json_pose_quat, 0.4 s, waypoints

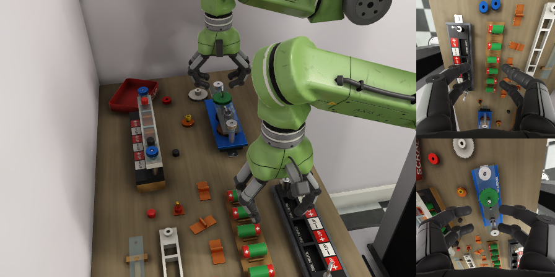R 436 -225 132, 1 0 -100, -99 16 -1, 42, tips 18 -29 131, 18 29 131, -18 29 130, -18 -29 131. L 420 166 151, -1 0 -100, 100 1 -1, 56, tips 18 36 147, 18 -36 147, -18 -36 147, -18 36 147. Base. Camera 587 585 683, -11 -74 -66, -98 17 -3
{"right": {"position": [0.436, -0.225, 0.132], "rotation": [0.004, -0.649, 0.760, -0.003], "gripper": 0.042, "thumb": [0.018, -0.029, 0.131], "index": [0.018, 0.029, 0.131], "middle": [-0.018, 0.029, 0.130], "ring": [-0.018, -0.029, 0.131]}, "left": {"position": [0.420, 0.166, 0.151], "rotation": [0.001, -0.705, -0.709, 0.003], "gripper": 0.056, "thumb": [0.018, 0.036, 0.147], "index": [0.018, -0.036, 0.147], "middle": [-0.018, -0.036, 0.147], "ring": [-0.018, 0.036, 0.147]}, "base": [0.000, 0.000, 0.000]}

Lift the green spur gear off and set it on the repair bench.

{"right": {"position": [0.424, -0.223, 0.078], "rotation": [0.001, -0.719, 0.695, 0.002], "index": [0.018, 0.029, 0.130]}, "left": {"position": [0.421, 0.166, 0.150]}}
